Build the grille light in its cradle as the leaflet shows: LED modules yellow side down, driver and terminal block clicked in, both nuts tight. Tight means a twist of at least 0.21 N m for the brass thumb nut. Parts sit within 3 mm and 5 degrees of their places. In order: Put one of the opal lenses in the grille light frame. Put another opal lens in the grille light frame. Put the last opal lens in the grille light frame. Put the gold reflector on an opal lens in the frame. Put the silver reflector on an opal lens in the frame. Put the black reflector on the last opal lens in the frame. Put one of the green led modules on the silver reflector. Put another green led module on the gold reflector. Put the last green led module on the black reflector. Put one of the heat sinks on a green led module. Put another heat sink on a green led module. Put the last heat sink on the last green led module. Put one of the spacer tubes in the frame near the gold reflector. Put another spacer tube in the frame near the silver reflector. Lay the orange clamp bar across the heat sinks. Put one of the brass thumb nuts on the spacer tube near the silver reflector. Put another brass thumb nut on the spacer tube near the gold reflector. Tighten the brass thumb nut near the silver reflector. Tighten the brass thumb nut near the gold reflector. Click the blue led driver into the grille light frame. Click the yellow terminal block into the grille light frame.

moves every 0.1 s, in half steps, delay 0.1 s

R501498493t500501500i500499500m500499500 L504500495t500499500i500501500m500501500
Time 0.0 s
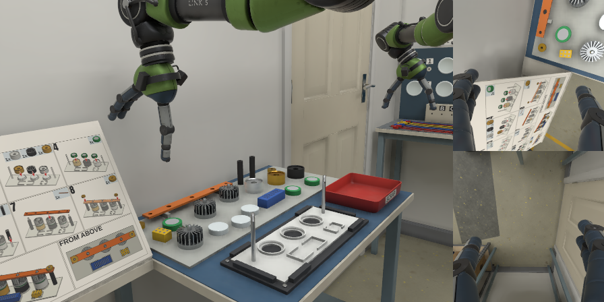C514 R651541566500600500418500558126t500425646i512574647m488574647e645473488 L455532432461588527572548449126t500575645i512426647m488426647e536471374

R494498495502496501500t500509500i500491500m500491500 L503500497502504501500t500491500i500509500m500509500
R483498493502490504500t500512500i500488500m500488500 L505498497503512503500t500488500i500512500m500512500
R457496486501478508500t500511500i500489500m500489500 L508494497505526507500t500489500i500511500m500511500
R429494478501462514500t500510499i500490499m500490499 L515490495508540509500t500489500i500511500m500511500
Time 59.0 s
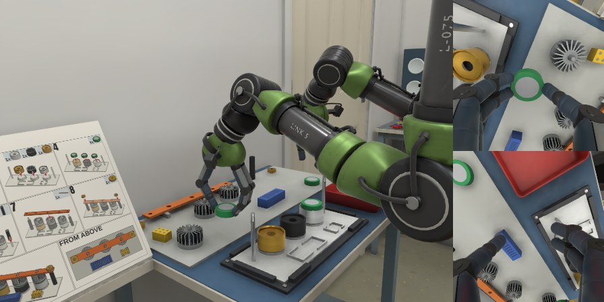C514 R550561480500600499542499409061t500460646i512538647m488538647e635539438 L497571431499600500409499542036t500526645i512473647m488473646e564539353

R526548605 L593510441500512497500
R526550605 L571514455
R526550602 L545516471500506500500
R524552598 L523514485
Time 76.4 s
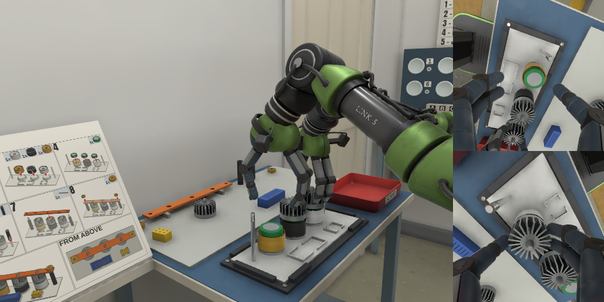C514 R544572450500600499532500405048t500467645i512533647m488533647e634539438 L518560414499600500412499548067t500543646i512458646m488459646e575536333

Rt500497500i500504500m500504500
Rt500494500i500505500m500506500
Rt500494500
Rm500502500
hold
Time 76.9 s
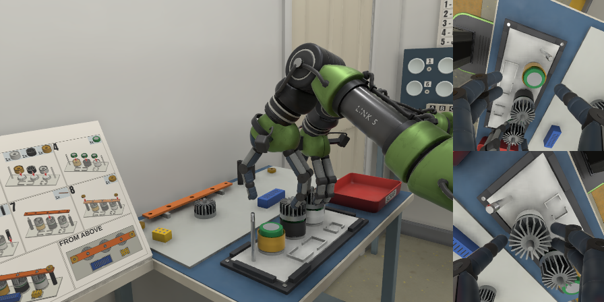C514 R544572450500600499532500405060t500462645i512538647m488539647e634539438 L518560414499600500412500548070t500544646i512457646m488457646e575536333

hold
R501494496 L496504502
R501482496 L489506512
R495462504 L477510533
R489440519 L462516557
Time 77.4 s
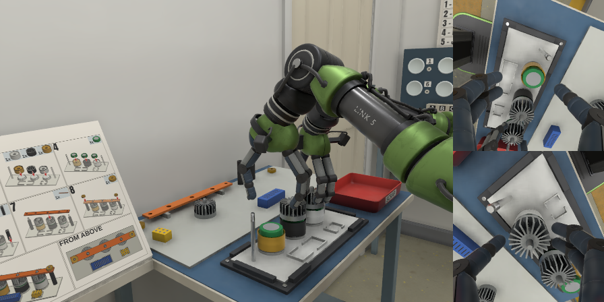C514 R544571450499600499532500405062t500460645i512539647m488539647e634539438 L517560414500600500412500548070t500544646i512457646m488457646e574536334

R475434546501502498500 L448520576500502500500
R462446574501506498500 L440524588
R450466595501508498500 L437524593
R446482604502510501500 L437524593
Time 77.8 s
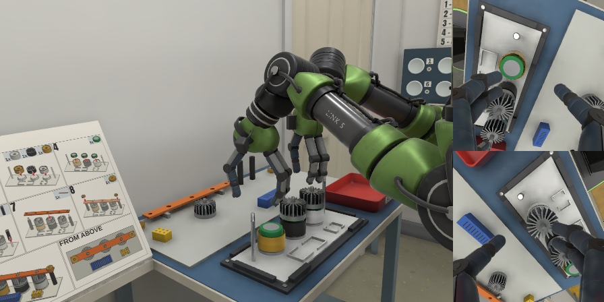C514 R540561457500600500531500405062t500460645i512539647m488539647e626539438 L509563427500600500412500548070t500544646i512457646m488457646e567539347

R445492608502508501500 L437522593
R445498608502508501500 L437522593
R445502608503508500500 L437524593503502500500
R445506608503510500500 L437526593
